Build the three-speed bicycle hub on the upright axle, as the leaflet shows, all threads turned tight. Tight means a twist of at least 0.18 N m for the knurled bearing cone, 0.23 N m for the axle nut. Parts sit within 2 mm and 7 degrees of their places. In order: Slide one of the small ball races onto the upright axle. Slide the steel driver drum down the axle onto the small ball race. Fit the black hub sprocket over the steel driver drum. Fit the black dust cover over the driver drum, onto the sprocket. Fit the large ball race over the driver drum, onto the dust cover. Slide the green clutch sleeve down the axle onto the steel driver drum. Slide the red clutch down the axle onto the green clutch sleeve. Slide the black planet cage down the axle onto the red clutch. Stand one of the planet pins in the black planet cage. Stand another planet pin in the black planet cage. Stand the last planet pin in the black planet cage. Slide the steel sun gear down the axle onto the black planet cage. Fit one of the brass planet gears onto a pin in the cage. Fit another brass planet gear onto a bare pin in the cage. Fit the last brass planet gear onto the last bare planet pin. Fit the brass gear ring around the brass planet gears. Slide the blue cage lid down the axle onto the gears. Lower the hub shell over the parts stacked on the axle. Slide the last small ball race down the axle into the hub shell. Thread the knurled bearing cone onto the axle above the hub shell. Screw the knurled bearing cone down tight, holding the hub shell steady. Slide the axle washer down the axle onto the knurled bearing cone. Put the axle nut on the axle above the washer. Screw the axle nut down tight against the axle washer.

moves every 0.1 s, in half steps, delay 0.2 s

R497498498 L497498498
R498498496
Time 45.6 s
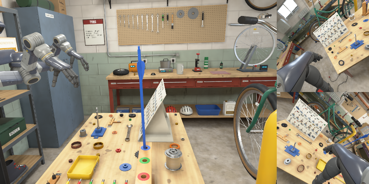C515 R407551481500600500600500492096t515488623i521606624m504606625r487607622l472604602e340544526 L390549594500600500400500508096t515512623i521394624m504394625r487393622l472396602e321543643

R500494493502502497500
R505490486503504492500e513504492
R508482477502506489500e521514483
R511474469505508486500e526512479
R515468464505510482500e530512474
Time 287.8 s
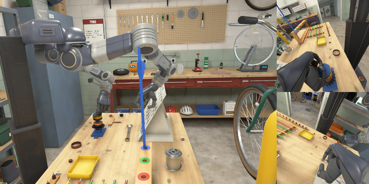C515 R503586479498597474400500508009t518530606i518565608m506544574r490540566l478539559e502502434 L433606518467594495482499598008t518470607i519438608m507455563r490457556l478459551e395542599

Lt500502500i500498500
Lt500504501i500496500
Lt499505500i499495500
Li499494500m500501505r500502504l500501504
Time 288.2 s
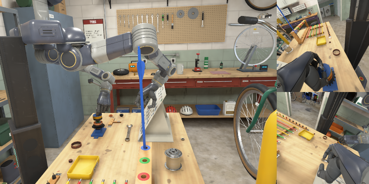C515 R503586479498597474400500508009t518530606i518565608m506544574r490540566l478539559e502502434 L434606518467594495482499598011t518472607i519436609m507455563r490457556l478459551e395541599

Li499496499m500502507r500501503l500501503
Lm500501509r500502507l501502506
Lr500501504l501500503
Lm500499504r500500504l500500503
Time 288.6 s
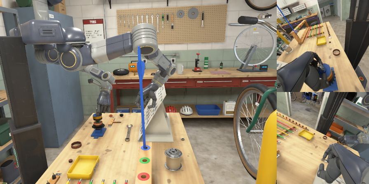C515 R503586479498597474400500508009t518530606i518565608m506544574r490540566l478539559e502502434 L434606518467594495482499598017t517475607i517430608m507457568r490458559l478460554e395541599

Lr500500502l500500502
Lm500500502r500500502
Lr500500502
Lr500500502l501500501
R498498499t499495500i499504500 L497498501
R501494491t499488502i499512500 L502488501r500501501
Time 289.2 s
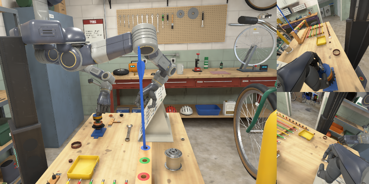C515 R503586479498597474400500508009t518530606i518565608m506544574r490540566l478539559e502502434 L434606518467594495482499598017t517475607i517430608m507457574r490459565l478460558e395541599

R508488481497498501500t497485507i497520510 L509478501l500501501
R519482465t498482514i498521517e496508481 L524472504
R529482450496500499500t500476516i499521516 L537472510
R538492441494504501500 L532474517500496500500
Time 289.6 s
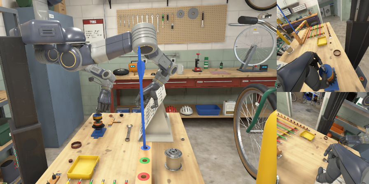C515 R505585476498596473400500507030t516517611i515580614m506544574r490540566l478539559e501502433 L435603518467594495482499598017t517475607i517430608m507457574r490460566l478461559e396540599

R548504440494510501500t501488504i501508501e498508489 L521478526500492500500
R551524445493518500500t499496500 L505482547501486498500
R551540450493522500500 L490482565501478496500e437480532
R547550448494514501500 L477482581501472496500
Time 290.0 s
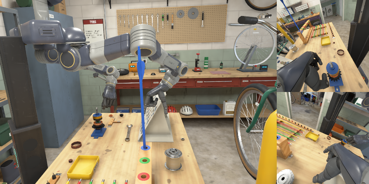C515 R517586461495595470401500515061t516495625i515599626m506544574r490540566l478539559e500505427 L442597525468594493476498597017t517475607i517430608m507457574r490460566l478461560e395537601

R546556442496502499500 L469480592501468496500
R538560436494490498500e510544521 L461480594501466496500e382482524
R532558435494480498500e510536524 L453482591502466497500
R526550440496476499500 L447484590502466497500
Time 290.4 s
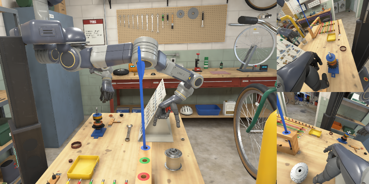C515 R526596450492594467402499520062t515494624i515600625m506544574r490540566l478539559e501514428 L437594542473595487456500590017t517475607i517430608m507457574r490460566l478461560e378534607

R519540450496476499500 L443486584501468498500
R511526466498480499500e499526504 L446488572501472498500e399488482
R506516480498486499500e498520499 L454492558501476498500e420484479
R502508489 L464494539503484499500
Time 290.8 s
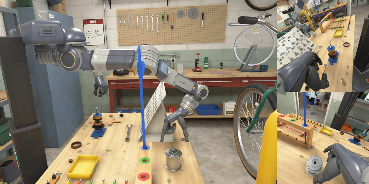C515 R532607438498593463400499504062t515494624i515600625m506544574r490540566l478539559e502521431 L426590560479596482435500576017t517475607i517430608m507457574r490460566l478461560e350531607

L476496525503490499500
L489498512
hold
hold
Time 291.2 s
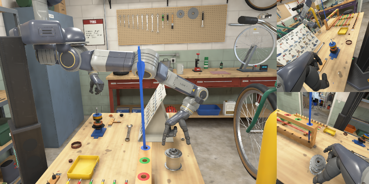C515 R533608436500593462400500499062t515494624i515600625m506544574r490540566l478539559e502524431 L420589569483597481426500568017t517475607i517430608m507457574r490460566l478461560e336529603

hold
R492504494
R487512491
R485522487
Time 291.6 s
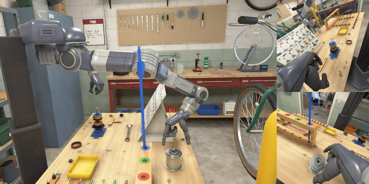C515 R533609436500593462400500499062t515494624i515600625m506544574r490540566l478539559e502524431 L420589569482597481427500568017t517475607i517430608m507457574r490460566l478461560e336529603

R483528486501498498500
R488530489
R493528496
R496524499e498528506
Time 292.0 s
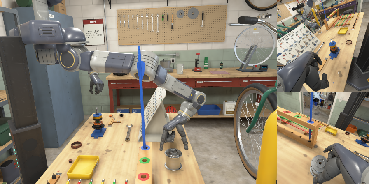C515 R530614434501593463400500498062t515494624i515600625m506544574r490540566l478539559e501526428 L420589568482597481427500568017t517475607i517430608m507457574r490460566l478461560e336529603

R497518501e496526502
L497500501
R498500499
R498498499
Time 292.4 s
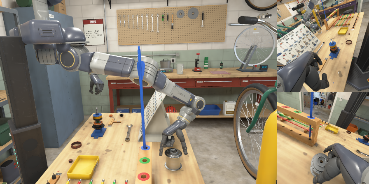C515 R530619433501593463400500499062t515494624i515600625m506544574r490540566l478539559e500531429 L420589569482597481427500568017t517475607i517430608m507457574r490460566l478461560e336529603

Rt500504500i500495500
Rt500510499i500488496
Rt500512495i500488495
Rt500507500i500495501
Rt500510501i500491503m500500498r500500498l501501498
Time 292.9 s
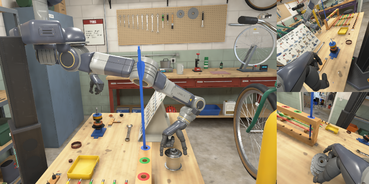C515 R530619433501593463400500498055t515499625i515593625m506544574r490540566l478539559e500531428 L420589569482597481427500568017t517475607i517430608m507457574r490460566l478461560e336529603

Rt501516502i501484503m500500497r500500497
Rt501517501i501482500m500500497l501501497
Rt500517499i501483498m500500497r500500497l501500497
Rm500500497r500500497
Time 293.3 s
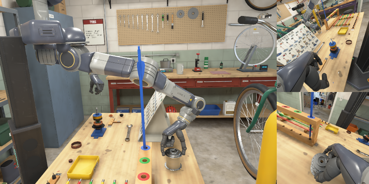C515 R530619433501593463400500498045t516505624i515587625m506544572r490540564l479539558e500531428 L420589569482597481427500568017t517475607i517430608m507457574r490460566l478461560e336529603

Rt500517499m500500497l500500498
Ri501485499m500500497r500500497l500500498
hold
R497488501t502516499i501488499m500500497r500501497l500501498
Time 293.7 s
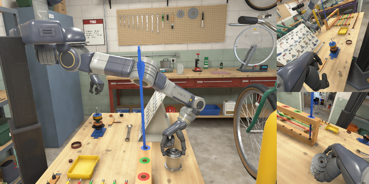C515 R530619433501593463400501498045t515505624i515586624m506544569r490540561l479539555e500531428 L420589569482597481427500568017t517475607i517430608m507457574r490460566l478461560e336529603

R499478502
R504468505500494500500m500500497r500501498l500501498
R509460511500488500500
R513448523500478500500
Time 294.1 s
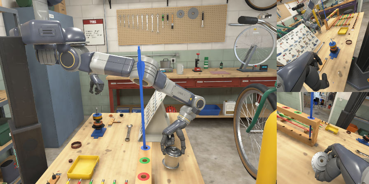C515 R530617433501593463400500498042t514507624i515584624m506544565r490541558l479540553e500530428 L420589569482597481427500568017t517475607i517430608m507457574r490460566l478461560e336529603

R513438531500470500500i501487499m500501499r500501499l500501499e510456517
R503428538500466500500e510440514
R491422542500464500500
R470422545498468499500r499501499
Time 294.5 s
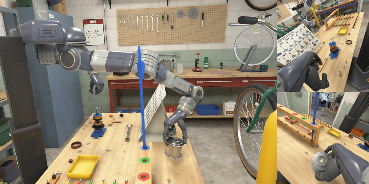C515 R533607438507593464402500482042t515507624i515584624m506544563r490541557l478541551e502522429 L420589569482597481427500568017t517475607i517430608m507457574r490460566l478461560e336529603

R451426547498474499500
R434436544499482502500e492448497
R422448544501488503500e493456500
R415460544502496501500e494480494
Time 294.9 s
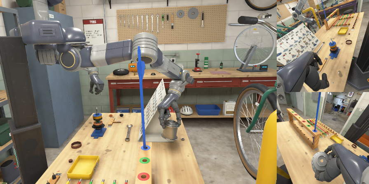C515 R528591448516593466409501459042t515507624i515584624m506545563r490542556l478542551e501509429 L420589569482597481427500568017t517475607i517430608m507457574r490460566l478461560e336529603

R409470545500504500500e498496496
R409478549499512502500e503500509
R411482556501518503500e507502519
R416486564502524501500e509506526
